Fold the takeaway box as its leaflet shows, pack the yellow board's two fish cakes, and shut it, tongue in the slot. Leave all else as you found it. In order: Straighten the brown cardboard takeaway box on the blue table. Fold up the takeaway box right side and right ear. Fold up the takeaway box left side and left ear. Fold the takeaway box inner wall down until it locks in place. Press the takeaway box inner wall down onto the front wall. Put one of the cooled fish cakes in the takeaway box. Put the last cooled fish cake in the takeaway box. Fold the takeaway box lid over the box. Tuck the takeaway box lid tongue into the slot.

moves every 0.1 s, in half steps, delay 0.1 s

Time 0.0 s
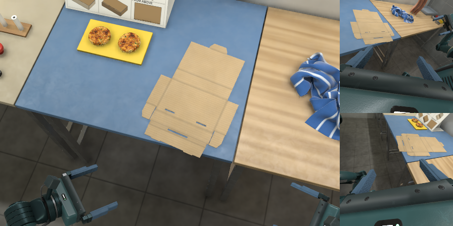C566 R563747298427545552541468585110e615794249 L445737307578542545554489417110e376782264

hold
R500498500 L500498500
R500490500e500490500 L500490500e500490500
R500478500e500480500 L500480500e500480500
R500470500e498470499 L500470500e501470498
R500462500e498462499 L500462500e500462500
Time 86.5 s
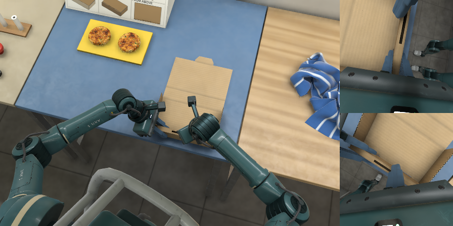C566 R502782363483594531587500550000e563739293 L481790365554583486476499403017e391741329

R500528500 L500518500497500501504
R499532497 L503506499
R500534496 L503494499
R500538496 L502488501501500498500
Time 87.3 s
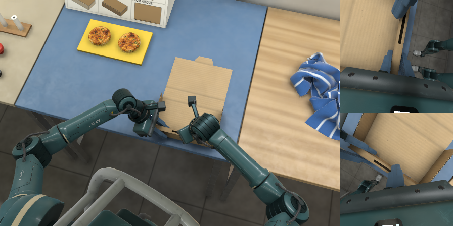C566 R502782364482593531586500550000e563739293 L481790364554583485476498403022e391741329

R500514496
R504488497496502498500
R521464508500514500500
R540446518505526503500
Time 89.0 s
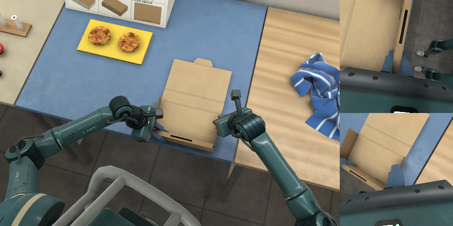C566 R534774376468577555588502548000e580737277 L479790357556582497476512404017e382742324

R546542578530486517500e471526508 L486500451524500492500
R533546583529488514500 L491498460520500492500
R520548581525490512500 L494500471513500495500
R505542576520492510500 L497500483507500499500
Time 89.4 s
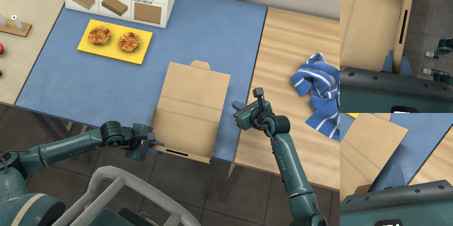C566 R542784393454560566582501557000e571742283 L476790348560579509477528407017e374744316

R489534564514492507500
R470522548509496504500
R456510532
R452502525
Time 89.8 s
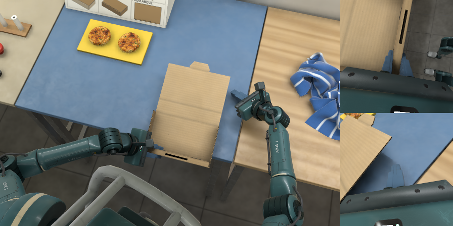C566 R538789403449553568580500560000e558741294 L476790347560579510477529407017e374744315

R455502523
R471496515 L501500503497500501500
R489490504 L501500503493500501500
R497486496 L501502503485500504500
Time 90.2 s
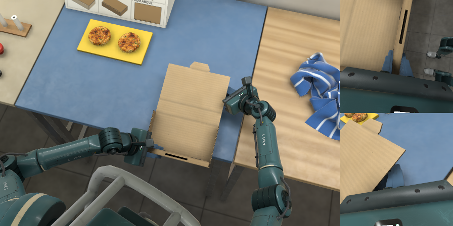C566 R530789407450553568580500560000e554740297 L476790347559580508477527407017e374744316

R497482492 L501502503479500506500
R495486487 L500502504477502506500
R494490481 L500500504475502506500
R492490476 L503500504477500506500
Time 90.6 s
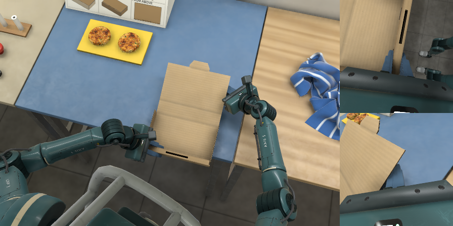C566 R530785405450553568580500559000e559742294 L476790348556582493476508403017e378743320

R490486471 L502500501481500506500
R488478461 L502500501487502503500
R486468451
R483468445
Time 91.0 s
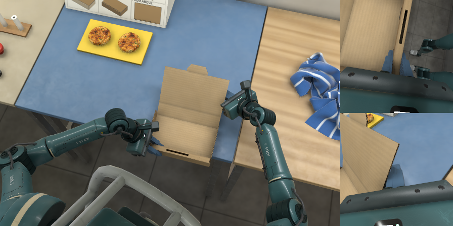C566 R528780396450553568581500559000e567743285 L477790348554583485476498403017e381743322

R481474444
R484482455499498502500
R489492468
R495496484
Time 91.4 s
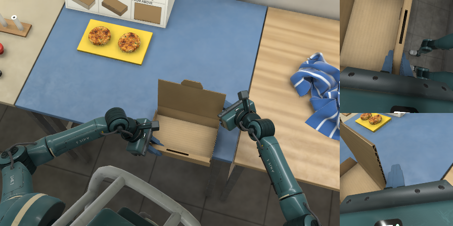C566 R525776387449553568580500560000e574743277 L477790348554583485476498403017e381743322

hold
hold
hold
hold
R501500503
